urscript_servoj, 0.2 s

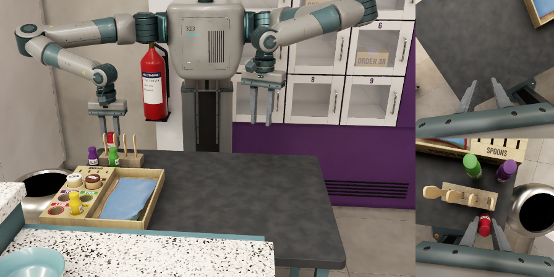R joints 90 71 -111 138 73 -76 73, 385 -343 50, 0 0 -100, -7 -100 0, 33. L joints 111 40 -111 118 -79 76 48, 529 185 199, 1 -1 -100, -43 -91 0, 38. Torso joints 718. Base. Camera 1843 41 731, -91 -2 -41, -2 100 -1
servoj([1.5646, 1.2400, -1.9403, 2.4145, 1.2821, -1.3279, 1.2813]) # right
rq_move(190) # right
servoj([1.9440, 0.7042, -1.9325, 2.0568, -1.3787, 1.3332, 0.8409]) # left
rq_move(178) # left
set_torso([0.718])
set_base([0.000, 0.000, 0.0000])

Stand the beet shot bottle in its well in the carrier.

servoj([1.5744, 1.2438, -1.9345, 2.4191, 1.2963, -1.3360, 1.2783]) # right
rq_move(195) # right
set_base([0.000, 0.000, -0.0001])
